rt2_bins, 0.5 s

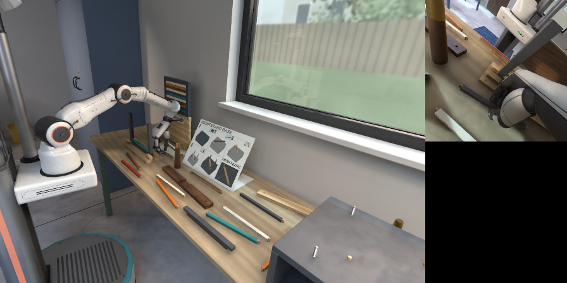R 633 238 788, 12 2 -99, -97 -19 -13, 16, tips 21 48 177, 34 85 178, 9 85 178, -14 57 94, -30 55 84. Base. Camera 108 -1155 1461, 51 77 -38, 84 -54 5

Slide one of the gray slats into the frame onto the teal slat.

0 128 128 126 128 128 128 223 128 128 128 128 128 128 128 130 128 128 128 128 128 128 128 128 128 128
